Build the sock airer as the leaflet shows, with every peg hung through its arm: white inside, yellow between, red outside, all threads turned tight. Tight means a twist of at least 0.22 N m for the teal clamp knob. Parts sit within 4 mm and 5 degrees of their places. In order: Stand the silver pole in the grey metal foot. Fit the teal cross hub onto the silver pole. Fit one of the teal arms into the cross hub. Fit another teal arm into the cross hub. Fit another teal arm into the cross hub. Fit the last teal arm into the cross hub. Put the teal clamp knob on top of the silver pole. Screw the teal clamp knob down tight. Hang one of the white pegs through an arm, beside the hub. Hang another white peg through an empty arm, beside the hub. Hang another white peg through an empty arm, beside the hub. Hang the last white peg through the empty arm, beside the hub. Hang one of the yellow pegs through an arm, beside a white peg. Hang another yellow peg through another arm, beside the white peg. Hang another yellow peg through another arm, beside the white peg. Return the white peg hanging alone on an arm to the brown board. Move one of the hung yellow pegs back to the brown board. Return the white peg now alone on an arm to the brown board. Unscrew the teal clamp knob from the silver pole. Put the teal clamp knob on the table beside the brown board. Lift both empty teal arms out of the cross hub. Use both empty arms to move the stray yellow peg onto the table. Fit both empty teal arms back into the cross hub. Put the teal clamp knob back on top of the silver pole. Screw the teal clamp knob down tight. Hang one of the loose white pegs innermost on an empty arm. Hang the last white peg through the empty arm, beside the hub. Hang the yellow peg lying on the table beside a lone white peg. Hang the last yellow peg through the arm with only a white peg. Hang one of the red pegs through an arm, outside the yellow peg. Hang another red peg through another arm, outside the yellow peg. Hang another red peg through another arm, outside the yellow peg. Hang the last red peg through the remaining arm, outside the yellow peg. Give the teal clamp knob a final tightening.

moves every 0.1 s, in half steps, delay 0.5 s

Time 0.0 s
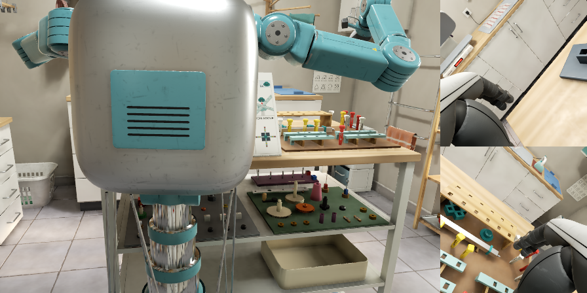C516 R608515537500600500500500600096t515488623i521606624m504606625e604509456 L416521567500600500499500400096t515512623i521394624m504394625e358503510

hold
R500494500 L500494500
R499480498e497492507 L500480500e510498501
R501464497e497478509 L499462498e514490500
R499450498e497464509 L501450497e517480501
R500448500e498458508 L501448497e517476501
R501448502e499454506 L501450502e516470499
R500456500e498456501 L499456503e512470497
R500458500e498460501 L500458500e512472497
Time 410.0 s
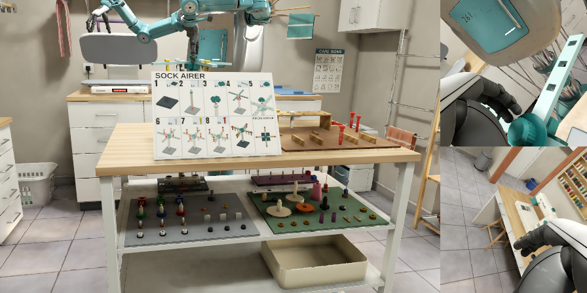C516 R335477729500600500441500419096t515488623i521606624m504606625e385477786 L470506616499600501491501400049t515485625i524422625m506422625e534450610

L500498500497518499500t500495500i500504500m500505500e490486507
Lt500495500i500504500m500505500
Lt500495500i500504500m500505500
L500502500500494500500t500500499i500504501m500501500
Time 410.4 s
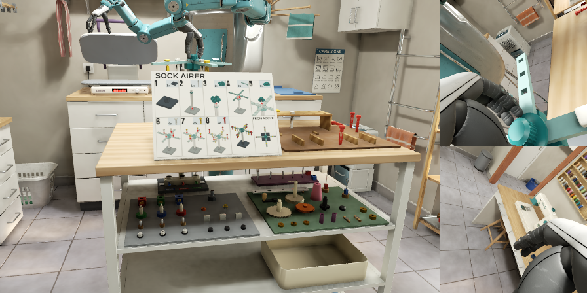C516 R335477729500600500441500419096t515488623i521606624m504606625e385476786 L470506616499600501433500426039t515480625i524426625m506427625e519449615

L500502500500480500500i500505500
L500502500500462500500t500493499i499501500m500503499
L499500498500442500500t501487498i499502499m500505498
L499500498500424500500t501487498m500505498e547500480
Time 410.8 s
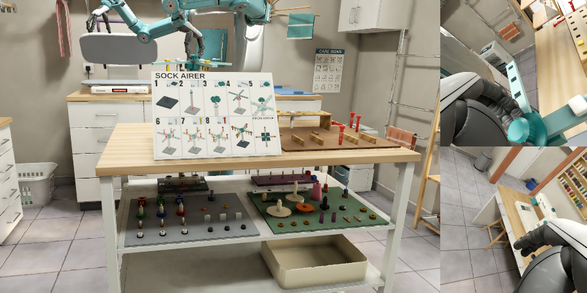C516 R335477729500600500441500419096t515488623i521606624m504606625e385476786 L470505616500600500424500435029t515476625i524431625m506432626e516446616

L502500499501404502500i500503499m500507498
L502500499501392502500
L502500499501386502500t501489497i499505498m500508497
L500500500500386500500t502487497m500509497e608492488
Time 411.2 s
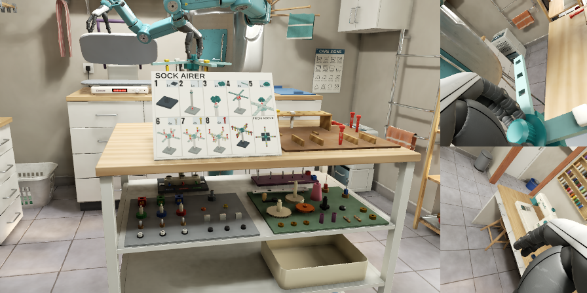C516 R335477729500600500441500419096t515488623i521606624m504606625e385476786 L470505616500600500438500421027t515475624i524434626m506433626e518447615

L500500500500386500500t502486497
L500500500501388502500e599478504
L500500500499394503500
L500500500499402503500m499509497e563456515
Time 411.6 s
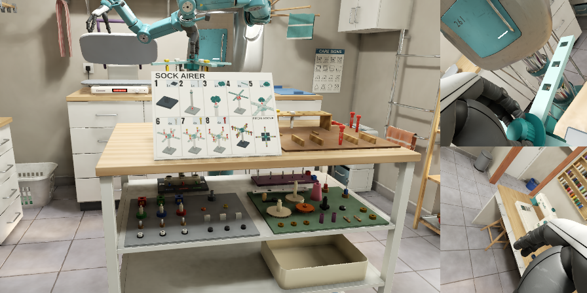C516 R335477729500600500441500419096t515488623i521606624m504606625e385476786 L470505616500600499504499400025t515473624i524434625m507432626e531448611

L500500500501416502500
L501500502501430502500
L501500502501436502500
L501500502501438502500e501460512
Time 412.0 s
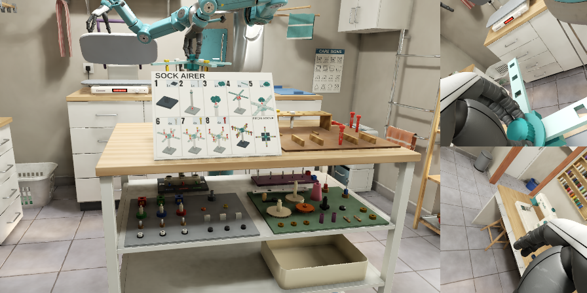C516 R335477729500600500441500419096t515488623i521606624m504606625e385476786 L470505616501600499576499435025t515473625i524434625m507433625e552445610

L499502503502438499500t501488497m500508497e499490503
L498502501500438500500e503520493
L499502498501436502500t502487496m500509497e498538489
L501500497501420502500e483544485
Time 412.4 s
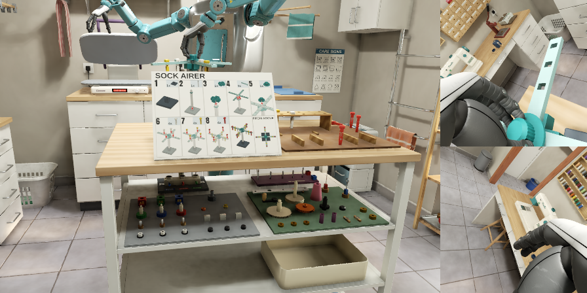C516 R335477729500600500441500419096t515488623i521606624m504606625e385477786 L470505616500600499599500487025t515473625i524434625m506433625e562436613

L501500497500400500500
L499500498498388501500
L497500499498384501500
L497500499500384500500e382490507
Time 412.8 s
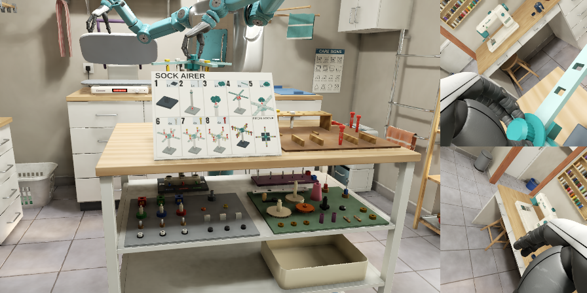C516 R335477729500600500441500419096t515488623i521606624m504606625e385477786 L471505616501600500595500531025t515473625i524434625m506433625e562433614

L499500498499386498500e387482515
L502500499499386498500
L501500502501384497500e405488527
L501500502501396497500e419474533
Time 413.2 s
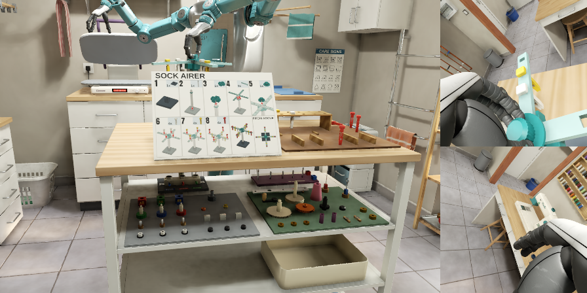C516 R335477729500600500441500419096t515488623i521606624m504606625e385476786 L471505616499600500552500586025t516473624i524434625m507433625e553438611

L501500502499410498500e435464536
L501500502500430500500e456476527
L500500500500450500500t501488497i500504499m499508497
L500500500500472500500t500495499i500502500m500504499e484498508
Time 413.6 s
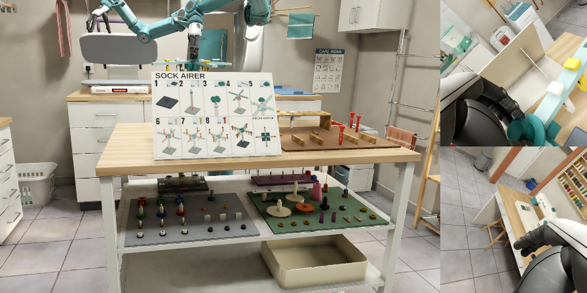C516 R335477729500600500441500419096t515488623i521606624m504606625e385477786 L470505616499600500472500596025t516473624i524434625m507433625e530436613

L500500500t500501500i500499500m501500500
L500500500500498500500t500501500m500499500
Lt500501500i500498500m500498500
Lt500502500i500497500m500498500
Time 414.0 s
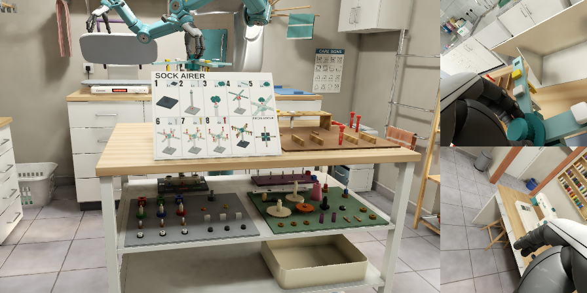C516 R335477729500600500441500419096t515488623i521606624m504606625e385477786 L470505616500600500423500563025t516473624i524434625m507433625e517431620

Lt500504500i500496500m500496500
Lt500509500i500491500m500491500
hold
hold
hold
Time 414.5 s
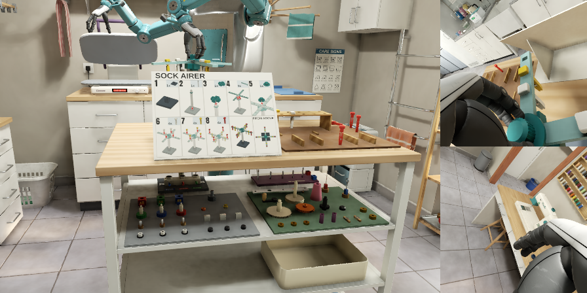C516 R335477729500600500441500419096t515488623i521606624m504606625e385477786 L470505616500600500418500557028t516475624i524432625m507431626e515431621

L500500500500516500500i500499500
L500498500500534500500
L500498500500552500500
L500500500500570500500e533476495
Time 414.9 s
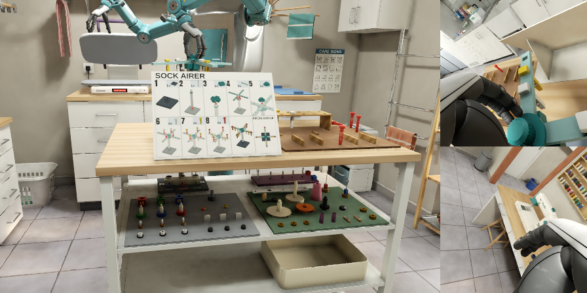C516 R335477729500600500441500419096t515488623i521606624m504606625e385477786 L470505616500600500418500557043t515482624i524424625m507424626e515431621

L500500500500588500500
L500498500500600500500
L502500499500606500500e583486480
L502500499500608500500
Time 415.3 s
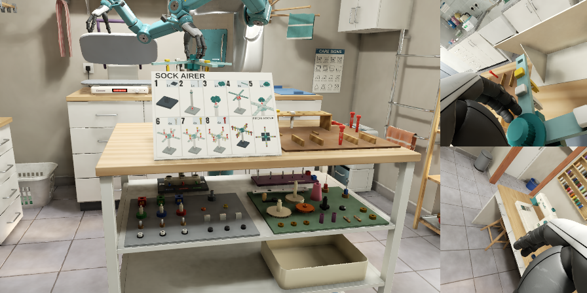C516 R335477729500600500441500419096t515488623i521606624m504606625e385477786 L470505616500600500425500566047t515485624i524422625m507422626e516430620

L501500502500608500500e601502483
L499500503500608500500e610524481
L500500500500608500500
L501500497501606502500
